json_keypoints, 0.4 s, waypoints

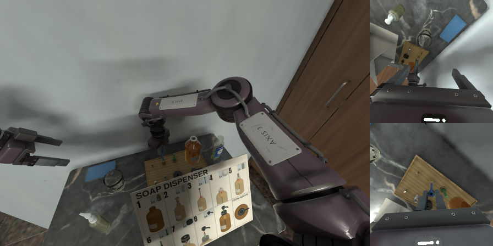R 579 -49 126, 0 0 -100, 67 -74 0, 18. L 530 284 311, 26 -51 -82, 89 46 0, 110. Base. Camera 138 -26 652, 74 -26 -62, -33 -95 0
{"right": {"points": [579.1, -48.9, 246.4, 565.8, -35.0, 126.4, 591.3, -63.0, 126.3]}, "left": {"points": [498.8, 345.1, 409.1, 588.0, 313.8, 310.6, 472.6, 254.1, 310.8]}, "base": [0.0, 0.0, 0.000]}

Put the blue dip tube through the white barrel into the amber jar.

{"right": {"points": [578.2, -56.6, 323.6, 565.9, -43.5, 203.7, 589.8, -69.8, 203.6]}, "left": {"points": [498.0, 345.3, 409.4, 587.3, 314.1, 311.0, 471.9, 254.3, 311.1]}, "base": [-0.1, 0.1, 0.000]}
